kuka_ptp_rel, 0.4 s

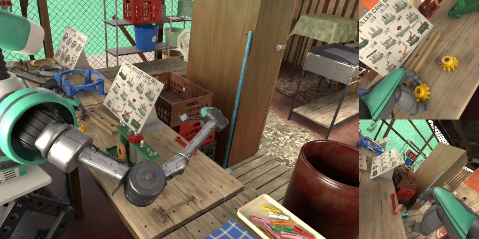R joints 45 59 -27 82 101 -53 -42, 602 -334 252, 31 26 -92, 70 59 40, 48, tips 15 15 124, 23 78 125, 6 78 125, -10 40 66, -21 39 59. L joints 77 73 -107 77 131 -28 -59, 491 429 16, 1 0 -100, -83 55 -1, 43, tips 15 -16 124, 24 -75 125, 6 -74 125, -10 -40 65, -21 -39 59. Torso joints 309. Base. Camera -241 -866 840, 69 53 -49, 65 -76 8

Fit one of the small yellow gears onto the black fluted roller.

R: PTP_REL {A1 -0.16, A2 0.08, A3 0.07, A4 0.07, A5 0.10, A6 0.06, A7 -0.07}
R: GRIP(48.3)
L: PTP_REL {A1 7.39, A2 1.83, A3 -5.60, A4 3.81, A5 -3.46, A6 -0.23, A7 5.37}
L: GRIP(26.4)
L: SET_thumb({thumb_x 0.4, thumb_y -6.3, thumb_z -1.4})
L: SET_index({index_x -0.3, index_y 3.3, index_z -0.1})
L: SET_middle({middle_x -0.4, middle_y 3.2, middle_z -0.8})
L: SET_ring({ring_x 0.0, ring_y 0.0, ring_z -2.5})
L: SET_little({little_x 0.3, little_y 0.0, little_z -1.8})
